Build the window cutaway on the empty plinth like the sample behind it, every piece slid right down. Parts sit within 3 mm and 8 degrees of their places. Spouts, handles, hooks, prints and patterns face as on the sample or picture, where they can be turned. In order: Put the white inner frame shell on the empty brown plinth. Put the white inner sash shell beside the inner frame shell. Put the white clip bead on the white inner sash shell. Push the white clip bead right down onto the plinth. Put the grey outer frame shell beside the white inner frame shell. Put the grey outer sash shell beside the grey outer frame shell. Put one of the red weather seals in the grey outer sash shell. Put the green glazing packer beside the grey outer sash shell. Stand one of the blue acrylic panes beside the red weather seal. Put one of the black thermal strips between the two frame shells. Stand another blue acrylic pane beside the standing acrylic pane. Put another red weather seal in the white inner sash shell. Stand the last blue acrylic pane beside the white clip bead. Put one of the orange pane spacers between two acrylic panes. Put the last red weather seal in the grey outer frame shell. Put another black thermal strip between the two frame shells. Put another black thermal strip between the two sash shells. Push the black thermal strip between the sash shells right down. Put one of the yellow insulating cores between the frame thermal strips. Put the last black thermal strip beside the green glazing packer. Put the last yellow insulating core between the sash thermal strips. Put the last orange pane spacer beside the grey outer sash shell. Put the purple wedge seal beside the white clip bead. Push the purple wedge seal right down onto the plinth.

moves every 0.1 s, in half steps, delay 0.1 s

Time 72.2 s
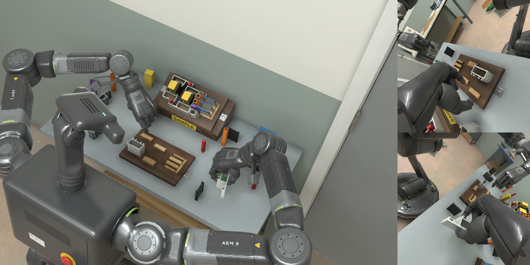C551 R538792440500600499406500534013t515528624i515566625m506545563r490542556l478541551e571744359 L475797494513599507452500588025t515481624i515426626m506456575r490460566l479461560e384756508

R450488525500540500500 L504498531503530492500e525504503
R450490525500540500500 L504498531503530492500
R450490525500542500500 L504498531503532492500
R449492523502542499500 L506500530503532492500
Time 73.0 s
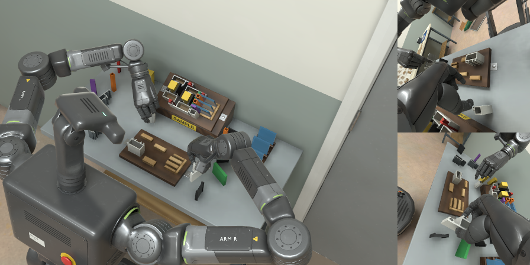C551 R519789450500600499438501578013t515528624i515566625m506545563r490542556l478542551e569735363 L478797506526597501492501600025t515481624i515426626m506457575r490460566l479461560e395758509

R449496523500542500500e490462539 L507502532501532491500
R449496523500540500500e487462548 L506502530501530493500
R447496524500540500500 L506502530501530493500
R447498524500542500500 L504508526500526494500
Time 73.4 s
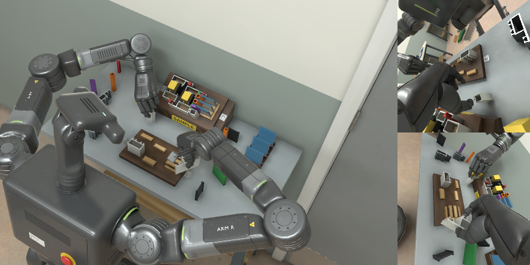C551 R509789455500600499461501592013t515528624i515566625m506545563r490542556l478542551e566727372 L480797513531595496514500599025t515481624i515426626m506457575r490460566l479461560e403759509

R449498523500542500500 L504516520500522494500
R450500525501542502500 L501518513500514496500
R450500525503542501500e453446575
R449502523502542499500e445446581 L498502501
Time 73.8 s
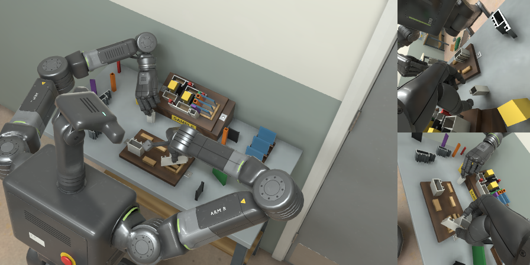C551 R499789460500600499488501599013t515528624i515566625m506545563r490542556l478542551e559716386 L481800516533594492524500597025t515481624i515426626m506457575r490460566l479461560e408761508

R449502523500542500500e439452583
R449504523500542500500e435462585
R450506525501542502500e432468582
R451508522503542501500
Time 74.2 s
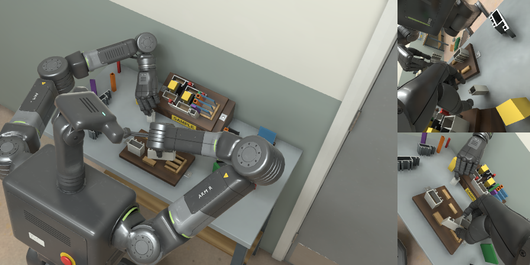C551 R490791465500600499516501599013t515528624i515566625m506545563r490542556l478542551e546707402 L481801516533594492524500597025t515481624i515426626m506457575r490460566l479461560e408761508

R451510522502542499500
R454518519500540500500
R460526519500540500500
R471536514501532502500
